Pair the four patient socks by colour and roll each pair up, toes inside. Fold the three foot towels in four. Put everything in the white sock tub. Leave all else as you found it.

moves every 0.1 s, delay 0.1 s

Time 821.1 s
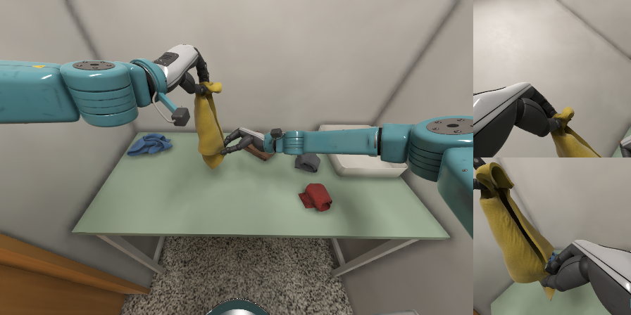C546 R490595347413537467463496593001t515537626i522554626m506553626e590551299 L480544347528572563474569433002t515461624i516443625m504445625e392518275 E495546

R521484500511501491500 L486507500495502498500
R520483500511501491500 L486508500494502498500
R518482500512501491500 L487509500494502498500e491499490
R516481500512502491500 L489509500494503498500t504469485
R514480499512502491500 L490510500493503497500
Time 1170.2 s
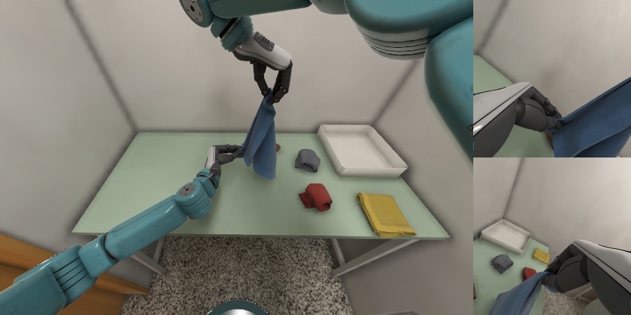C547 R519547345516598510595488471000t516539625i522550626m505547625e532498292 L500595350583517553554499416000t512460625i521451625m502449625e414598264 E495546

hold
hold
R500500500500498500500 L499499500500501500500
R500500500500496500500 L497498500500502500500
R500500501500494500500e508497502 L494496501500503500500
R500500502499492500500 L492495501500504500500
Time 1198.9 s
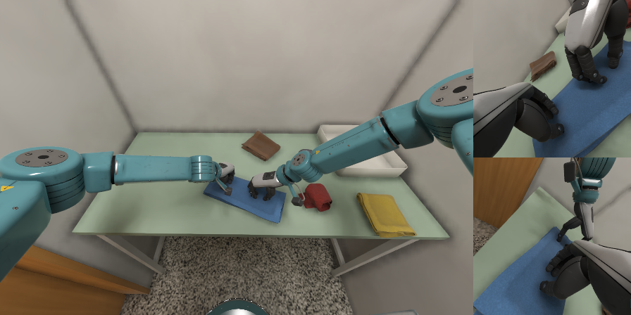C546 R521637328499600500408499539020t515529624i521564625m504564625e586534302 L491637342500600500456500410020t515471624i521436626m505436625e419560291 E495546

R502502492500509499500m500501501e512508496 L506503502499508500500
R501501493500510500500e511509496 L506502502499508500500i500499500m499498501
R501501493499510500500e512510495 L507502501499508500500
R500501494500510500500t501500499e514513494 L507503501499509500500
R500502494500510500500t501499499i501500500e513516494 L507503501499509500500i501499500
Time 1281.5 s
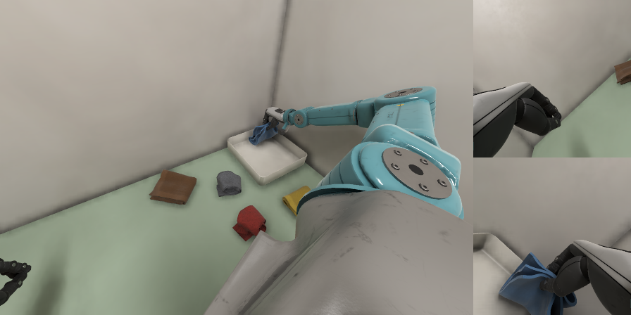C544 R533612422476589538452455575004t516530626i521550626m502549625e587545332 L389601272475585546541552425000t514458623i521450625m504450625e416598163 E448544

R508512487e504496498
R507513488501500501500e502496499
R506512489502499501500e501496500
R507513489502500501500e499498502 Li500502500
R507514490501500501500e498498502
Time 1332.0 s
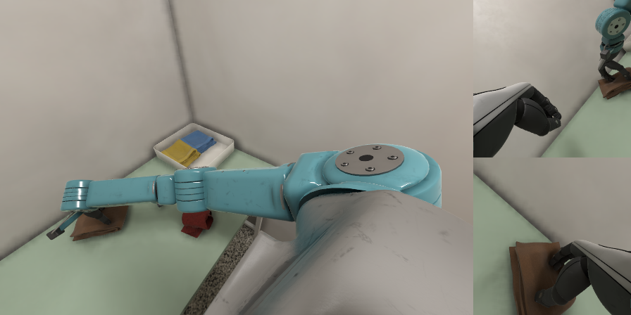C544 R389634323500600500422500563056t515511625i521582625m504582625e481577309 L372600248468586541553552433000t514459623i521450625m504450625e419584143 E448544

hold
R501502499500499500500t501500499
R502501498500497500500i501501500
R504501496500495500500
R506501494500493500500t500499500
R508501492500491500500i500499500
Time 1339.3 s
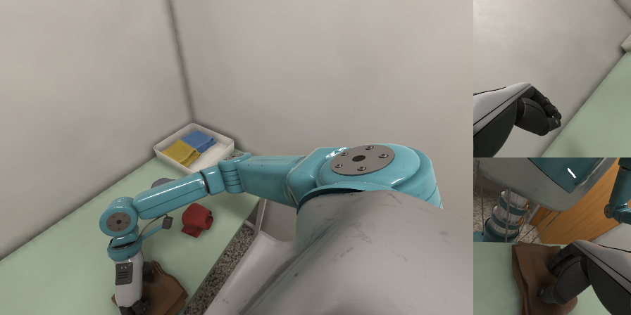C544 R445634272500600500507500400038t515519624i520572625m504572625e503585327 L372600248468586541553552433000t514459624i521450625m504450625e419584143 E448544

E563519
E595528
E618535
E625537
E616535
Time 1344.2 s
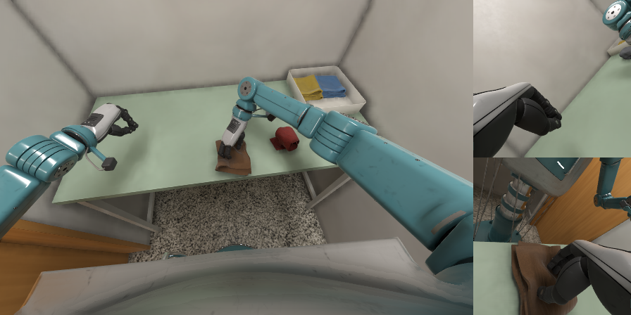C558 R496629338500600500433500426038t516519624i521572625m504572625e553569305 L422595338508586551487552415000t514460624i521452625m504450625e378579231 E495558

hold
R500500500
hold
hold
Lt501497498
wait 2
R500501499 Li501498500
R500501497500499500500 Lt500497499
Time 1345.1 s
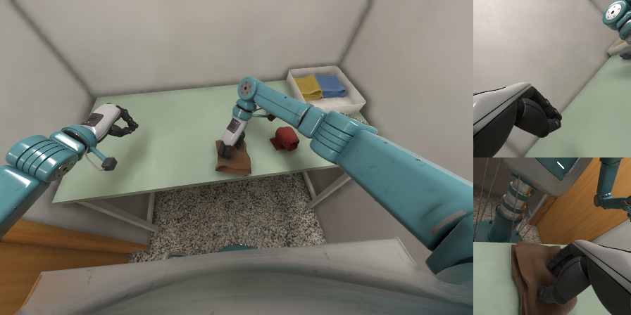C558 R497629339500600500433500426038t516519624i521572625m504572625e554568306 L422595338508586551488552415000t514461623i521452625m504451625e379579231 E495558

R501501494500498500500
R502501490500497500500
R502501487500496500500
R502500486500495500500
R502501485500495500500
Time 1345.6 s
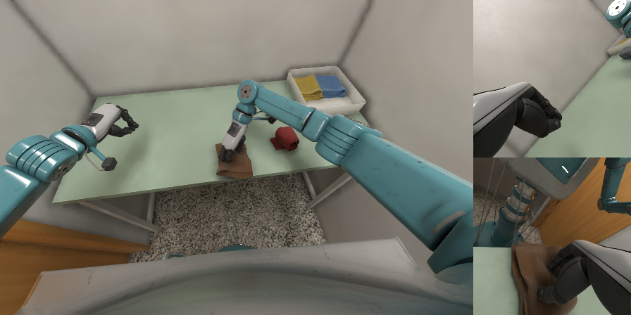C558 R498629334500600500437500423038t515519624i520572625m504572625e557570305 L422595338508586551488552415000t513460623i522452625m504451625e379579231 E495558

R502501486499496499500
R501501488499497499500
R501501491500497500500
R501501495
R501501498
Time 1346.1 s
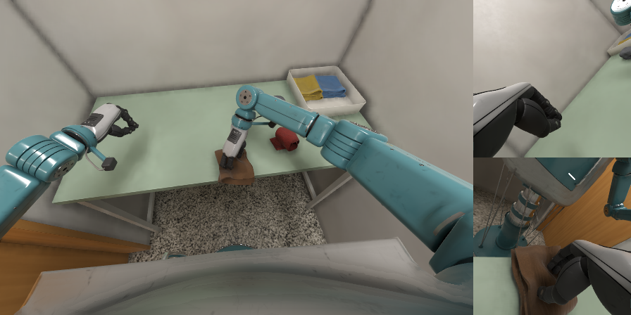C558 R498629328500600500442500419038t515519624i520571625m504572625e561572304 L422595338508586551488552415000t513460623i522452625m504451625e379579231 E495558

hold
hold
R500500500
Re502493504
Re503486508
Re504482509
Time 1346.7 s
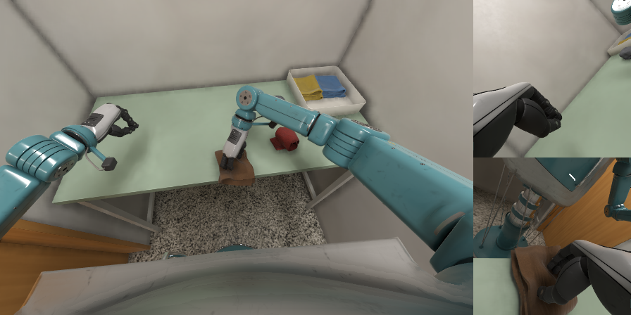C558 R498629328500600500442500418038t515519624i520572625m504572625e562572304 L422595338508586551488552415000t513460623i522452625m504451625e379579231 E495558

Re503482509
Re502481509
Re500481508
R500499501m500500501e500483506
R500497501499502501500t500496500i501505500m500505501e502489504
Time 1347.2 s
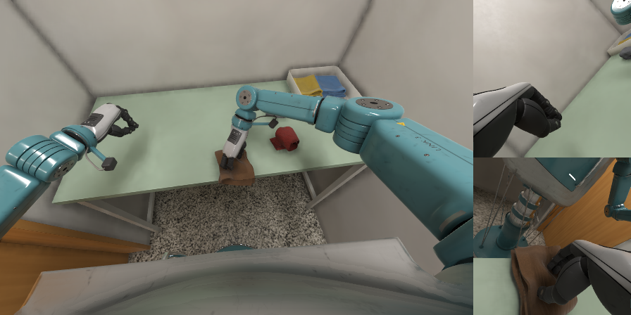C558 R498629328500600500442500418038t515519624i521572625m504572625e563562309 L422595338508586551488552415000t513460623i522452625m504451625e379579231 E495558

R500493500498505501500t500490501i501513501m500512501
R500488500498508502500t500486500i500516500m500516500
R500484499497511502500i500512500
R501484499497513503500
R501486499497514503500
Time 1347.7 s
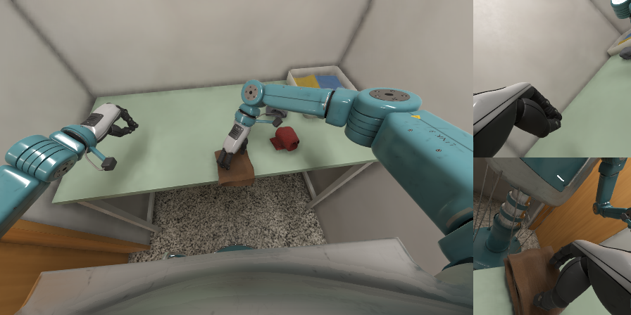C558 R498623327497600497432496427067t515506624i521588626m504588625e567558310 L422594338508586551488552415000t513460623i522452625m504451625e379578231 E495558

R501490499498514504500
R501493498499514504500
R501495498499515503500
R501494499499515503500e521496495
R501495499499515503500e520495495
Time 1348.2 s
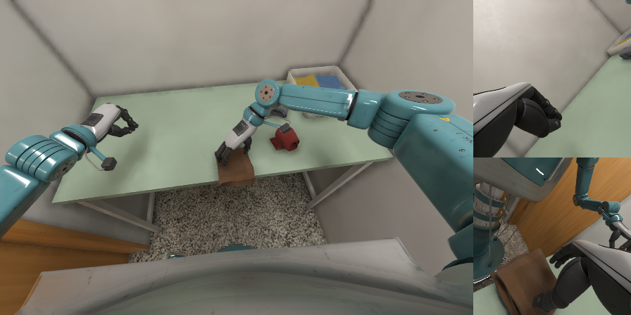C558 R498619326490599496415489448069t515505624i521589626m504589625e578558307 L422595338508586551487552415000t513460623i522452625m504451625e378579231 E495558

R501495498499515503500
R501496497499516503500
R501496498500516503500
R501497498500515503500
R501497498499515503500
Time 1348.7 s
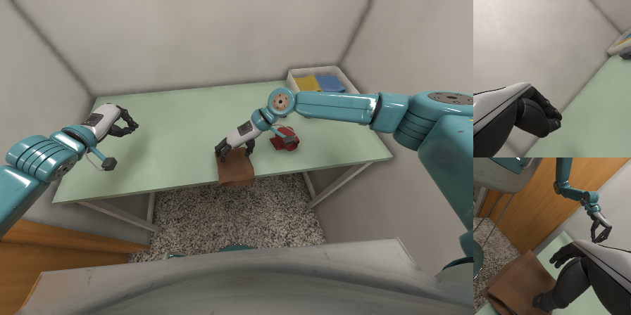C558 R499616326484599498405484474069t515505624i521589626m504589625e589555305 L422595338508586551488552415000t513460623i522452625m504451625e379579231 E495558

R502497498499515503500
R502497498500515503500
R501498498500515503500e511489497 Lt501497499
R501498498499515503500
R501498497499514503500
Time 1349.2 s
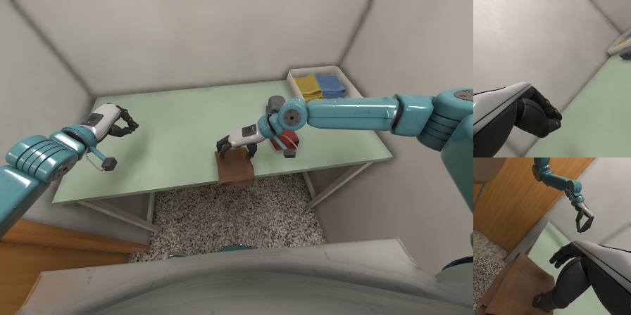C558 R499615325479598503402479501069t515505624i521589626m504589625e596553302 L422595338508586551487552415000t513460623i522452625m504451625e378579231 E495558

R501499496499514504500
R501499496500513504500
R501500495500513504500
R501499496500513505500
R501500497500513505500
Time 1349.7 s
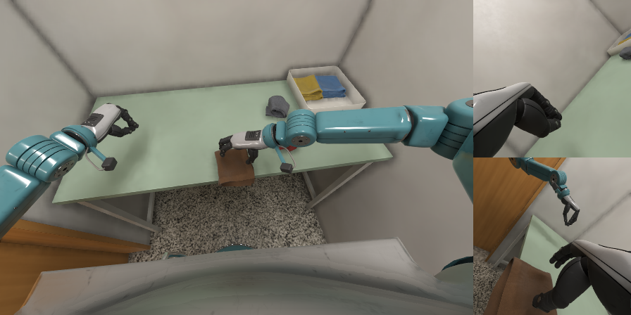C558 R500614323473596508407472524069t515505624i521589626m504589625e602554299 L422595338508586551488552415000t514460623i522452625m504451625e379579231 E495558

R502501497501513505500
R501501495502513505500
R501501494502513505500
R501501493503513505500
R502502493505514506500
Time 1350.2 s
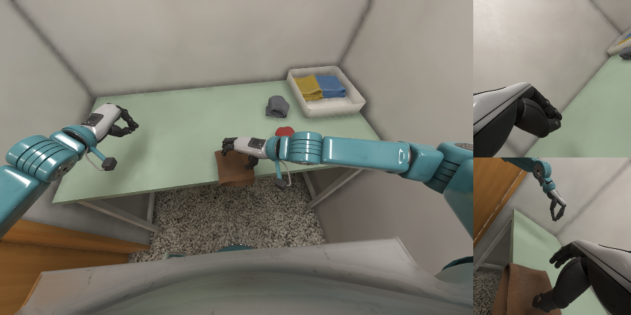C558 R500614321467593516418464545069t515505624i521589626m504589625e606569288 L422595338508586551488552415000t514460623i522452625m504451625e379579231 E495558

R502502492506514506500
R501502491506514506500
R501502490506515506500e495529469
R501503490507515506500e493527467
R501502490508514506500e491527464
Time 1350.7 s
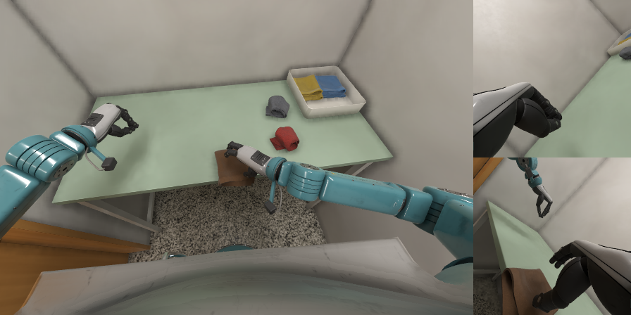C558 R501615317464587534437450560069t515505624i521589626m504589625e606585272 L422595338508586551488552415000t514460623i522452625m504451625e379578231 E495558

R501503489508513506500e489525461
R501504489508512506500e488523460
R501504490508512506500
R501503490509511505500
R501503490509510505500
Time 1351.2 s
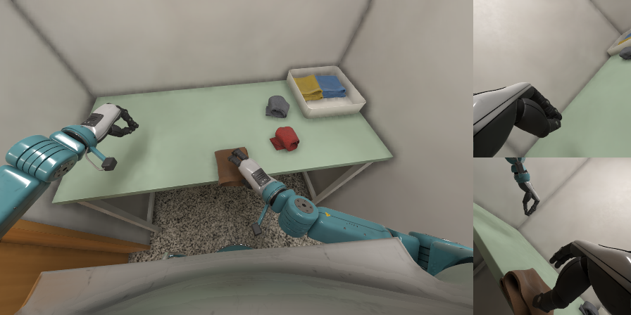C558 R502616312465577554458436565069t515505624i521589626m504589625e600598252 L422595338508586551488552415000t514460623i522452625m504451625e379579231 E495558

R501504490509508505500
R502505490509507505500
R502505490510506505500
R501505491510505504500
R501506491510504504500
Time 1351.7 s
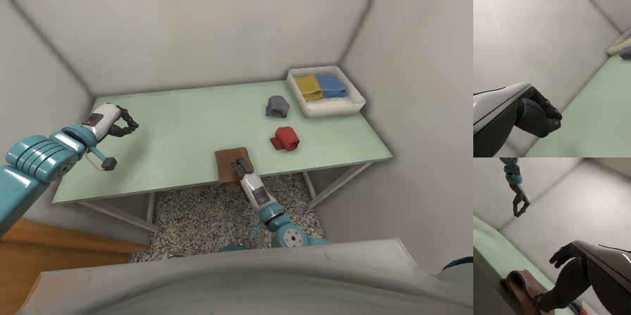C558 R503618308467563570473422557069t515505624i521589626m504589625e594602235 L422595338508586551488552415000t514460623i522452625m504451625e379578231 E495558

R502508490511503504500
R502510489512503504500
R502511489512503505500
R501511489512502505500 Li500499500
R501512490512502504500
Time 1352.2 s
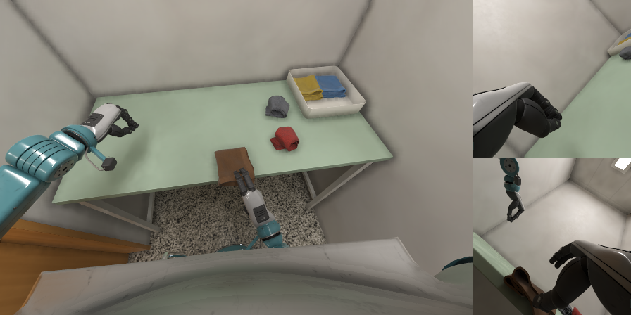C558 R504622303467545583483411542069t515505624i521589626m504589625e592603232 L422595338508586551488552415000t514460623i522452625m504451625e379579231 E495558

R501513492511502504500
R501513494511502505500
R501514495511502505500
R501514498511502504500
R500514500511501504500
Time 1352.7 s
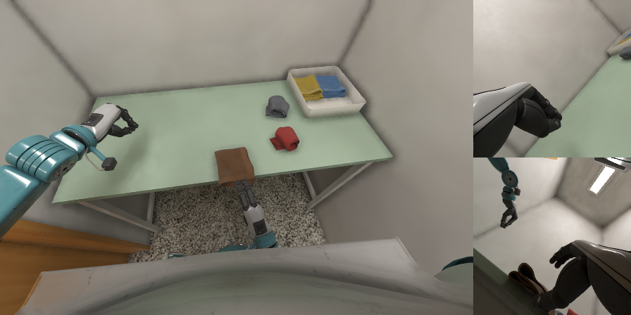C558 R504628299467523591492403522069t515505624i521589626m504589625e585606235 L422595338508586551488552415000t513460623i522452625m504451625e379579231 E495558

R499514503510501504500 Li500498500
R499513504508500503500
R499510504506500502500
R499507503504500501500
R500504501502500501500
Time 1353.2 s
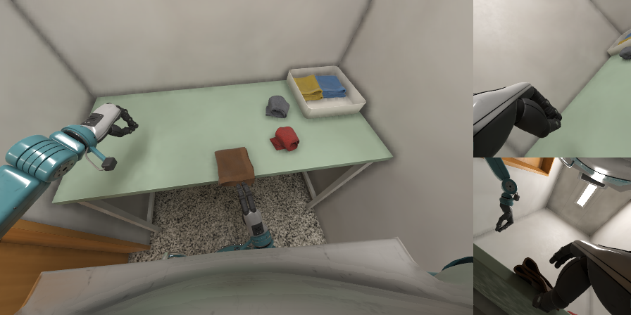C558 R504634301466507594498400506069t515505624i521589626m504589625e574609240 L422595338508586551488552415000t513460623i522452625m504451625e379579231 E495558

hold
hold
R499500501 Lt501498499
R497500504 Li501498500
R493500507500501499500
R490500510
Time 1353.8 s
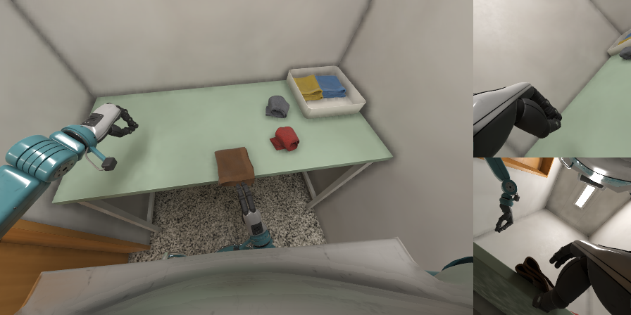C558 R503634301466506594499400505069t515505624i521589626m504589625e572609241 L422595338508586551488552415000t513461623i522452625m504451625e379579231 E495558

R487500513500501500500
R486500514500502500500
R486500513
R488500510500502500500
R490499508500503500500
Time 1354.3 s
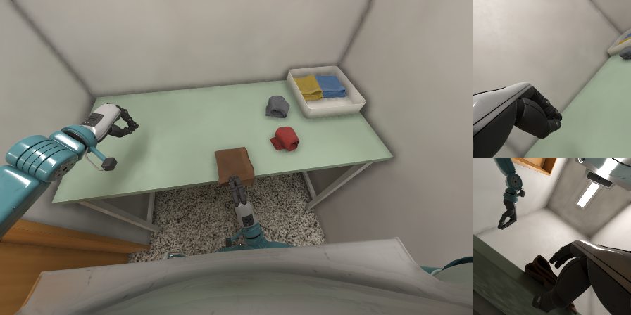C558 R497634308469505595498400505069t515505624i521589626m504589625e564610244 L422595338508586551488552415000t514461623i522453625m504451625e379579231 E495558

R492499506500503499500
R495498504500503499500
R497494501500503500500
R499489498500503500500
R500488497500503500500
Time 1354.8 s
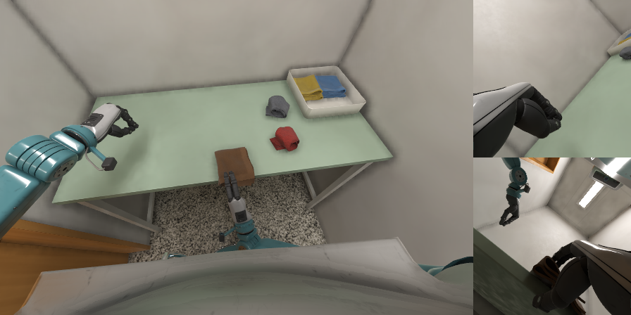C558 R493633311474505596498400505069t515505624i521589626m504589625e559610245 L422595338508586551488552415000t514461623i522453625m504451625e379579231 E495558

R500488498
R500490499500502500500
R500493500500502500500
hold
R500499500
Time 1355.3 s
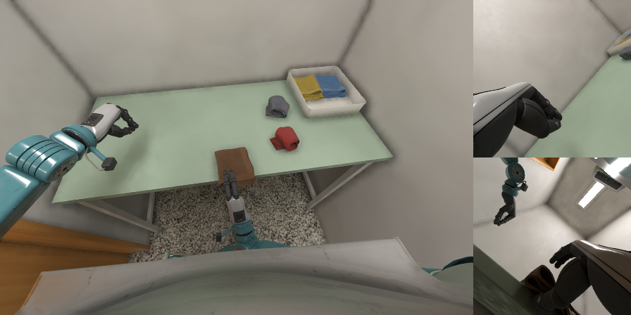C558 R494628310478505597498400505069t515505624i521589626m504589625e562610243 L422595338508586551488552415000t514461623i522453625m504451625e379579231 E495558

hold
hold
R500501500t500507500i500496500m500495500
hold
R500501500t500507500i500496500m500495500
R500502500t500505500i500496500m500495500 Lt501497500
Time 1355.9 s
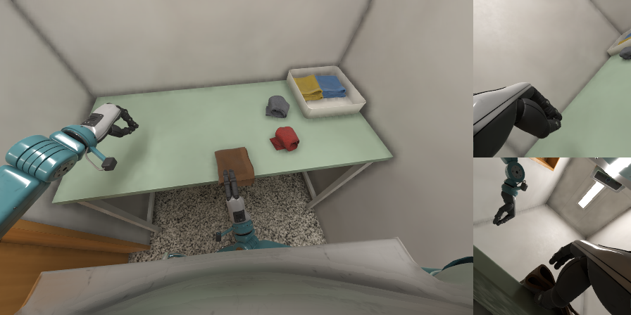C558 R494628310478505597498400505060t515510624i521586626m504585625e562610243 L422595338508586551488552415000t514461623i522453625m504451625e379579231 E495558

Rt500504500i500496500m500495500
R500502500t500504500i500496500m500495500
Rt500504500i500495500m500495500
R500502500499501500500t500504500i500495500m500495500
Rt500503500i500495500m500495500
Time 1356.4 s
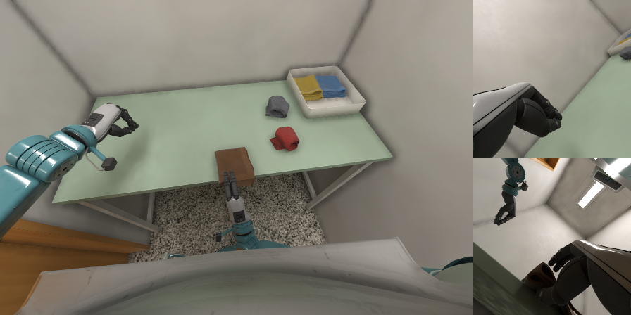C558 R494628310478505597498400505047t516516624i521579626m504577625e561610243 L422595338508586551488552415000t514461623i522452625m504451625e379579231 E495558

R500502499t500503500i500494500m500495500
Rt500503500i500494500m500495500
R500502500t500504500i500494500m500495500
Ri500494500m500495500
R500501500t499504500i500494500m500495500
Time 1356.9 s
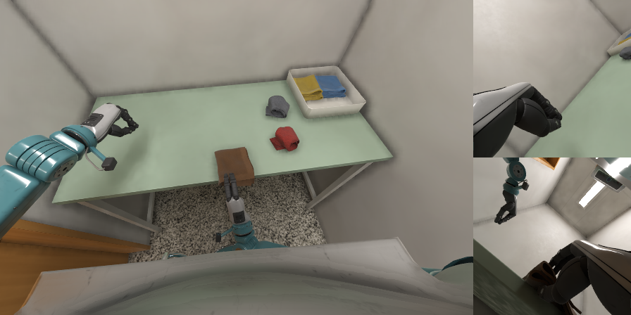C558 R494629310479506598498400506033t516521624i521570626m504569625e561610243 L422595338508586551488552415000t514461623i522452625m504451625e379579231 E495558

R500502500t499504500i500494500m500495500
Rt500504500i500494500m500495500
R500501500t500504500i500493500m500495500
R500501500t500504500i500493500m500495500
R500502500t500504500i500493499m500494500
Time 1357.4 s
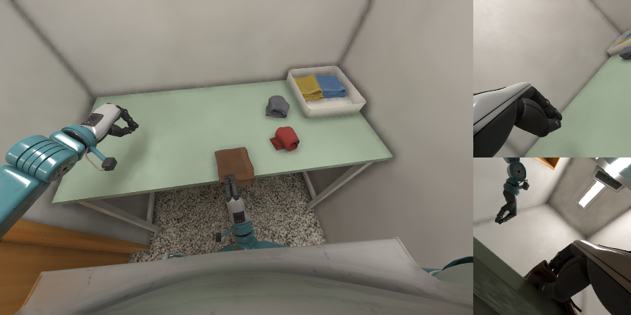C558 R494630310479506598498400506019t515526624i521560626m504561626e560610243 L422595338508586551488552415000t514461623i522452625m504451625e379579231 E495558

R499502500t500505500i500493499m500494500
R499502500499501500500t500505500i500493500m500494500
R500502500t500506500m500494500
Rt500507499i500492498m500494499
R500502500t500504499m500493499
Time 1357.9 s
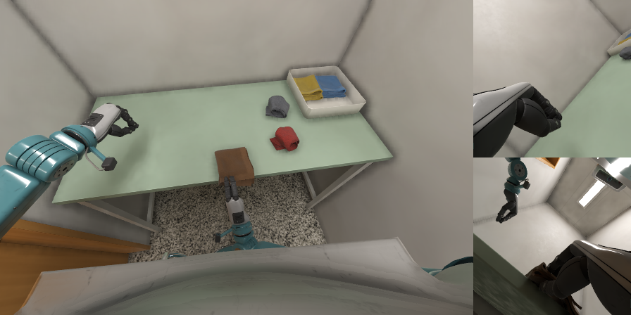C558 R494631310480507598499400507010t515529625i521554627m504554626e559610243 L422595338508586551488552415000t514461623i522452625m504451625e379579231 E495558

R500502500t501510497i499492497m501496498
R500502500t502523493i498485494m501493496
Rt503534487i497478490m501490494
Rt504537484i497476488m501488493
hold
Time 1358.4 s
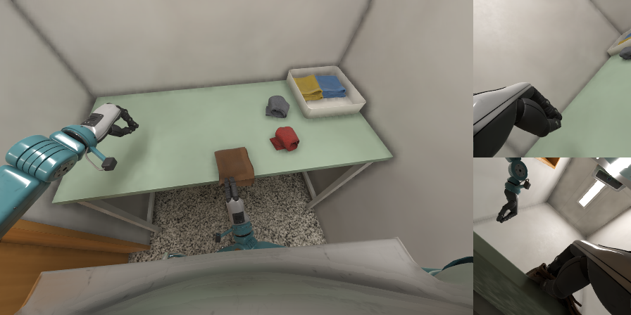C558 R494632310480507598499400507006t515530625i522550626m504552626e559610243 L422595338508586551488552415000t514461623i522452625m504451625e379579231 E495558

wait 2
Ri497476488
hold
R500500499t504536485
R501499497499499500500
R502499494498498500500
R504498492497497499500m498487493
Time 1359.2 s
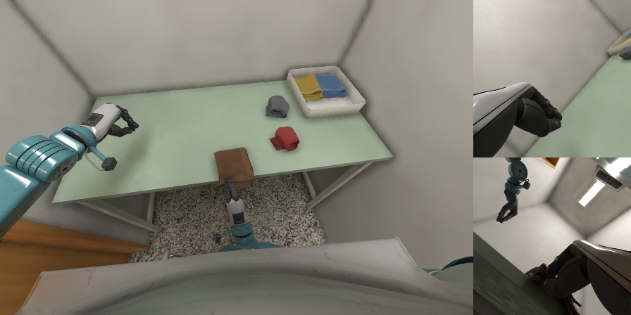C558 R494632309480507598499400507005t515531625i521551626m507552626e559610243 L422595338508586551488552415000t514460623i522452625m504451625e379579231 E495558

R504497491497497499500t504536484
R505497490497497499500
R505497489497498499500
R505497489496498499500
R505498489496499499500
